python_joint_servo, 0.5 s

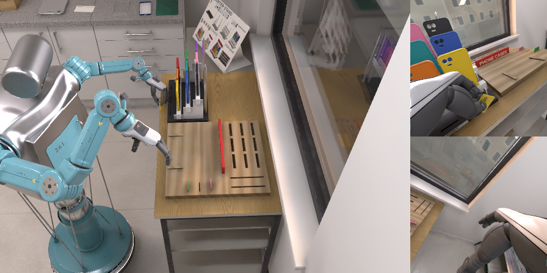R joints 100 9 -46 80 48 -115 49, 538 -73 526, 0 0 -100, 100 0 0, 96, tips 15 -12 123, 21 106 124, 4 106 125. L joints -40 35 50 90 99 -58 -35, 234 554 86, 19 -41 -89, -97 -24 -10, 0, tips 17 -42 122, 21 -56 123, 4 -55 123. Torso joints 379. Base. Camera 967 -732 1466, -24 62 -75, 94 35 0
right.servo_j([1.740, 0.163, -0.811, 1.400, 0.846, -2.012, 0.849])
right.gripper.move(0.096)
right.move_thumb(0.015, -0.012, 0.123)
right.move_index(0.021, 0.106, 0.124)
right.move_middle(0.004, 0.106, 0.125)
left.servo_j([-0.692, 0.605, 0.876, 1.574, 1.731, -1.012, -0.604])
left.gripper.move(0.000)
left.move_thumb(0.017, -0.042, 0.122)
left.move_index(0.021, -0.056, 0.123)
left.move_middle(0.004, -0.055, 0.123)
torso.move(0.379)
base.move(0.000, 0.000, 0.000)

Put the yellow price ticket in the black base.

left.servo_j([-0.613, 0.589, 1.015, 1.361, 1.680, -0.894, -0.933])
left.move_thumb(0.017, -0.046, 0.120)
left.move_index(0.021, -0.052, 0.121)
left.move_middle(0.004, -0.052, 0.122)
